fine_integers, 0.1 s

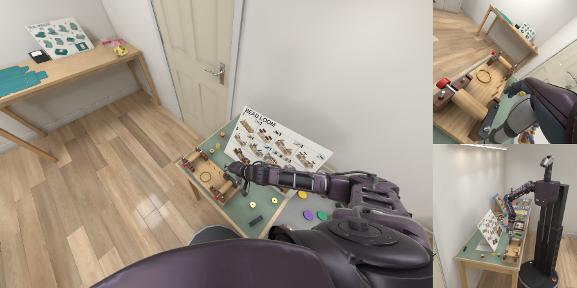R 370 -124 112, 3 1 -100, 81 59 3, 78, tips 13 -6 104, 20 85 105, 5 85 106, -8 34 53, -18 32 49. Base. Head -8 55. Camera 122 -13 747, 57 -8 -82, -14 -99 0
36974,-12407,11174,14136,27811,319,7836,1276,-627,10423,1974,8476,10537,547,8463,10554,-819,3380,5255,-1759,3245,4852,0,0,0,-1405,9594

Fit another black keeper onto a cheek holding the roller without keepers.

37009,-12404,11453,14143,27824,324,7807,1270,-590,10425,1965,8456,10525,541,8483,10552,-820,3385,5527,-1732,3261,4938,-19,-15,-1,-1432,9576
